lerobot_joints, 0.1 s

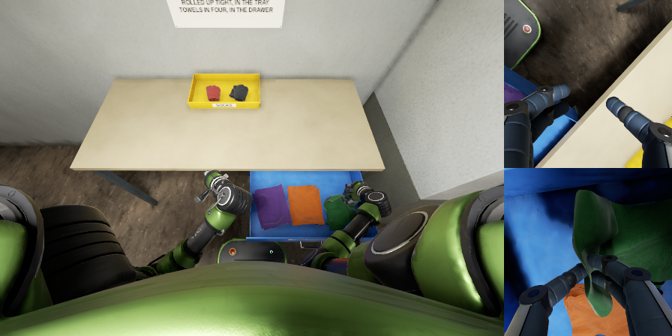R joints 51 -9 98 42 -61 117, 386 -469 768, 15 0 -99, -99 0 -15, 0, tips 0 -8 145, 12 7 148, -12 9 147. L joints -47 -18 138 -62 -102 -117, 350 140 982, 26 22 -94, 72 60 34, 43, tips 0 31 145, 12 -29 147, -12 -30 147. Torso joints 658. Base. Head 0 63. Camera 95 -1 1644, 45 0 -89, 0 -100 0
{"right_j1.pos": 50.8, "right_j2.pos": -9.1, "right_j3.pos": 97.7, "right_j4.pos": 41.8, "right_j5.pos": -60.5, "right_j6.pos": 117.5, "right_grip.pos": 0, "right_thumb_x.pos": 0.0, "right_thumb_y.pos": -8.2, "right_thumb_z.pos": 145.4, "right_index_x.pos": 11.5, "right_index_y.pos": 6.8, "right_index_z.pos": 147.6, "right_middle_x.pos": -11.5, "right_middle_y.pos": 9.4, "right_middle_z.pos": 147.3, "left_j1.pos": -47.2, "left_j2.pos": -18.2, "left_j3.pos": 137.7, "left_j4.pos": -62.3, "left_j5.pos": -102.2, "left_j6.pos": -117.3, "left_grip.pos": 34, "left_thumb_x.pos": 0.0, "left_thumb_y.pos": 30.6, "left_thumb_z.pos": 145.4, "left_index_x.pos": 11.5, "left_index_y.pos": -29.3, "left_index_z.pos": 146.8, "left_middle_x.pos": -11.5, "left_middle_y.pos": -29.6, "left_middle_z.pos": 146.7, "t1.pos": 658.5, "forward.pos": 0.0, "left.pos": 0.0, "turn_left.pos": 0.0, "pan.pos": 0.0, "tilt.pos": 63.0}

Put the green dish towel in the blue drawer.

{"right_j1.pos": 50.6, "right_j2.pos": -8.8, "right_j3.pos": 97.1, "right_j4.pos": 41.9, "right_j5.pos": -60.1, "right_j6.pos": 117.3, "right_grip.pos": 0, "right_thumb_x.pos": 0.0, "right_thumb_y.pos": 16.2, "right_thumb_z.pos": 131.9, "right_index_x.pos": 11.5, "right_index_y.pos": -13.5, "right_index_z.pos": 137.2, "right_middle_x.pos": -11.5, "right_middle_y.pos": -10.9, "right_middle_z.pos": 137.5, "left_j1.pos": -47.2, "left_j2.pos": -18.2, "left_j3.pos": 137.7, "left_j4.pos": -62.3, "left_j5.pos": -102.2, "left_j6.pos": -117.3, "left_grip.pos": 34, "left_thumb_x.pos": 0.0, "left_thumb_y.pos": 31.2, "left_thumb_z.pos": 145.6, "left_index_x.pos": 11.5, "left_index_y.pos": -29.4, "left_index_z.pos": 146.7, "left_middle_x.pos": -11.5, "left_middle_y.pos": -30.4, "left_middle_z.pos": 146.4, "t1.pos": 658.5, "forward.pos": 0.0, "left.pos": 0.0, "turn_left.pos": 0.0, "pan.pos": 0.1, "tilt.pos": 63.0}
